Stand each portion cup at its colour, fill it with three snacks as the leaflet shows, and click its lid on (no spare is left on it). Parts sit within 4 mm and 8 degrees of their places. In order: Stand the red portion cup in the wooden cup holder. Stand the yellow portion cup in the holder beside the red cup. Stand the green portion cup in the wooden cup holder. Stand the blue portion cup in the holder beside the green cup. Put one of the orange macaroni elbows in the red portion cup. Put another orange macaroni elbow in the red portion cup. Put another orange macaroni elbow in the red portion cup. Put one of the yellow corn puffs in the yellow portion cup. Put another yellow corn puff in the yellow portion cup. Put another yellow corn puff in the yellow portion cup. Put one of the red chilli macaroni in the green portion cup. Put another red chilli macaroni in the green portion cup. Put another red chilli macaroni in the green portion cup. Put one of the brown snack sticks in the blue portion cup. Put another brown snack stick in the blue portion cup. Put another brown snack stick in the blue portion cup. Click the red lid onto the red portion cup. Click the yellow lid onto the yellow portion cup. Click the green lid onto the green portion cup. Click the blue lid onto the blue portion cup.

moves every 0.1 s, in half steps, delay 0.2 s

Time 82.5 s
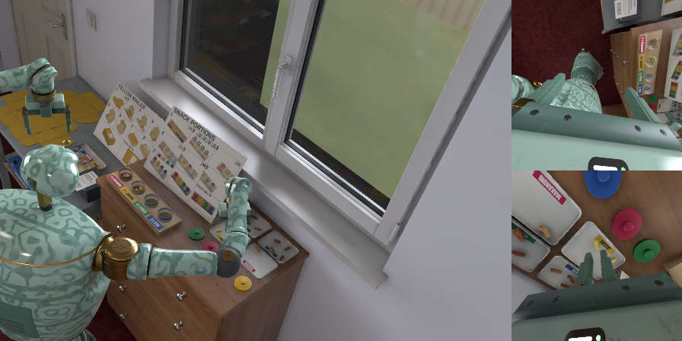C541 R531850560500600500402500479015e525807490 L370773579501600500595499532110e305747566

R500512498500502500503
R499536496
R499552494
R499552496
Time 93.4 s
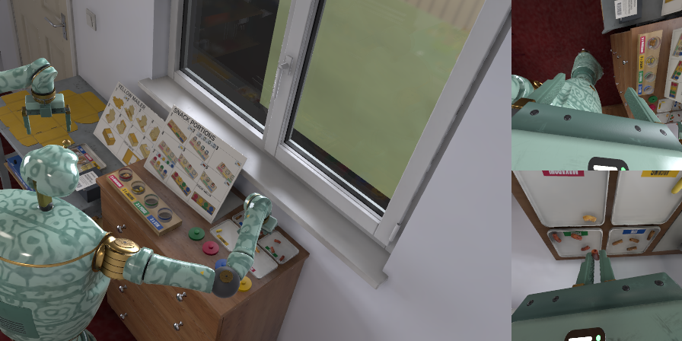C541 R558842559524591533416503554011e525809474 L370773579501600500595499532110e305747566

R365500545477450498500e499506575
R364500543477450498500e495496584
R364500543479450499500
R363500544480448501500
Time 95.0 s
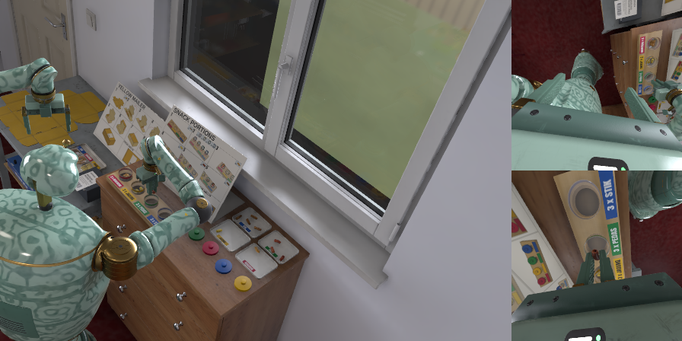C541 R453843593500600499427500432011e499807541 L369773579501600500595499532110e305747566

R500506500
R498532500
R500558502
R500568502
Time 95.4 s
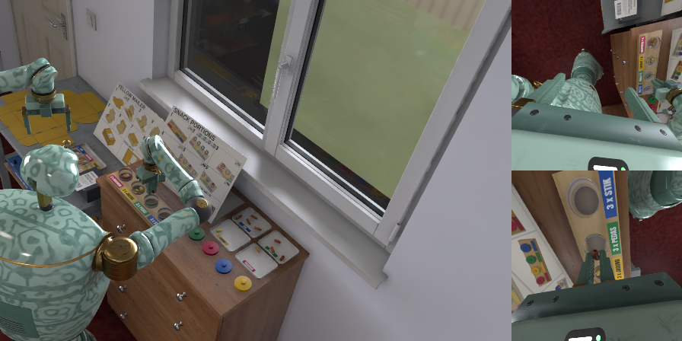C541 R453844593500600499427499432011e499807541 L370773579501600500595499532110e305747566

R499562502
R498536500502500500500
R498512499
hold
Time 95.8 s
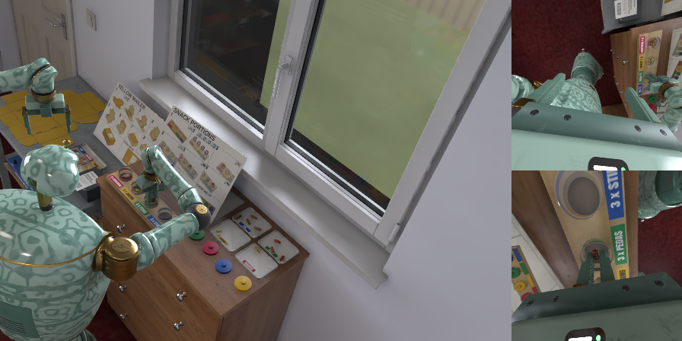C541 R453857594500600499427499432011e499815540 L370773579501600500595499532110e305747566

hold
hold
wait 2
R500496498
hold
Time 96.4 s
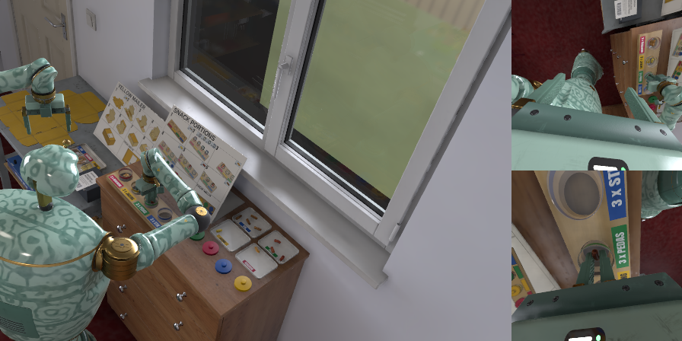C541 R453858594500600500427500432011e499817540 L370773579501600500595499532110e305747566

hold
hold
R500500500500500500504
hold
R501490498
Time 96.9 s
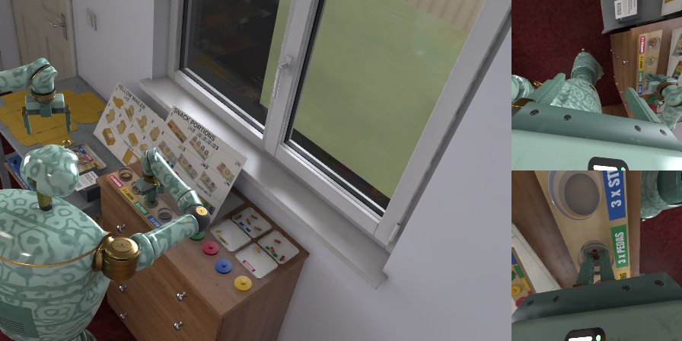C541 R453858593500600500427500432011e499816540 L370773579501600500595499532110e305747566

R504472493
R514450492500498498500
R527432491498494492500
R558434485498486486500
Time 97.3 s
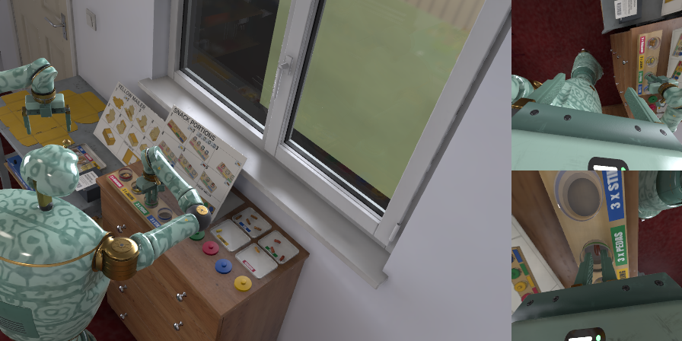C541 R454854593500600500427500431015e500815539 L370773579501600500595499532110e305747566

R601458474497480480500
R632480468495476479500
R644490465494476477500
R644496465492476475500
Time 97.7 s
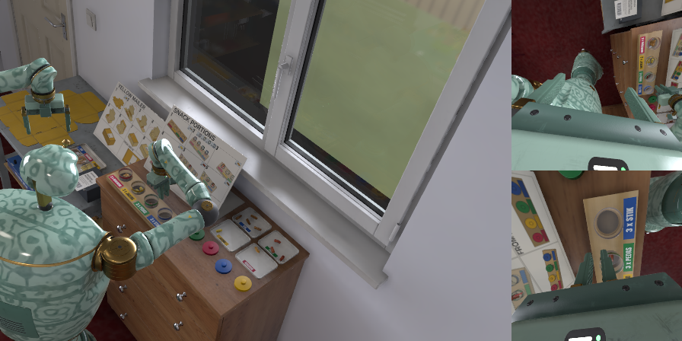C541 R470843589511599499436507424015e505803535 L369773579501600500595499532110e305747566

R644498465492476475500
R642498466490476476500
R643496463490476476500
R644496465489476474500
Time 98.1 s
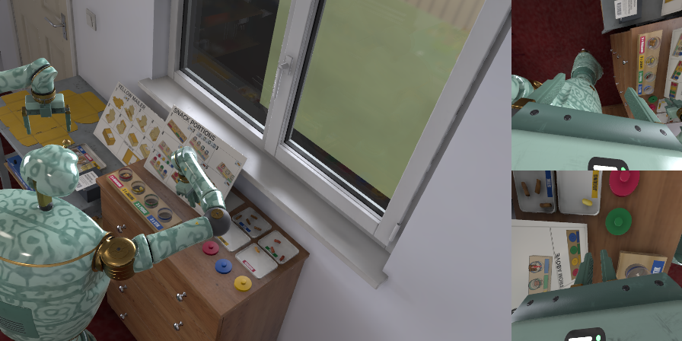C541 R504842581529595497454511412015e516795517 L369773579501600500595499532110e305747566

R642498466487478474500
R642498466485478475500
R644500465485478475500e514496457
R642510467485478475500e511504462
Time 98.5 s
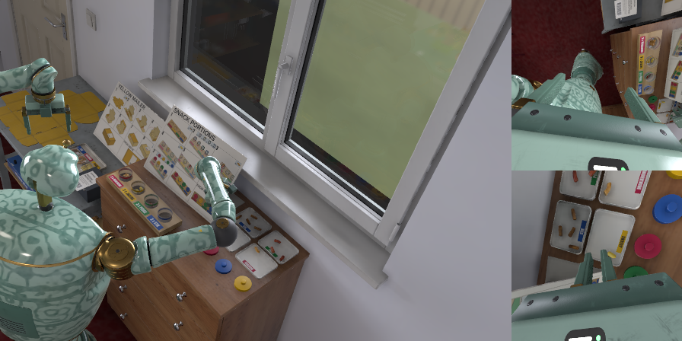C541 R534842574546589495471509405015e521794506 L370773579501600500595499532110e305747566

R641520470485478475500e510516473
R624534474486482479500e508526482
R596546481490488484500e504526493
R563540488495492489500
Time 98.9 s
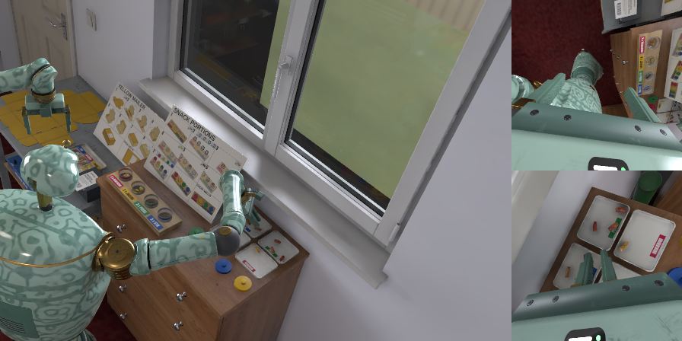C541 R560845568559581493485503401015e523795500 L370773579501600500595499532110e305747566

R530520496
hold
hold
hold
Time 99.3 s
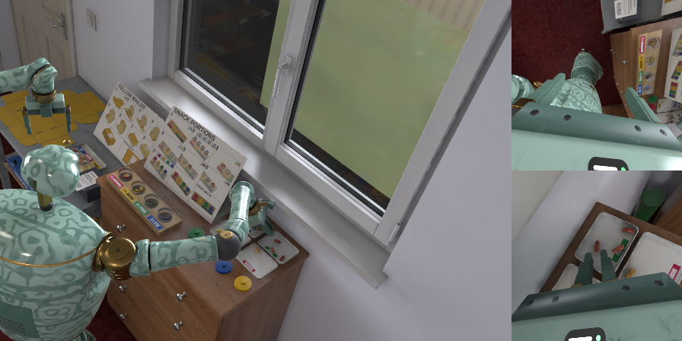C541 R571852566564577493490500401015e523799499 L370773579501600500595499532110e305747566

hold
hold
hold
R500500500
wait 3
R515516496498502500512
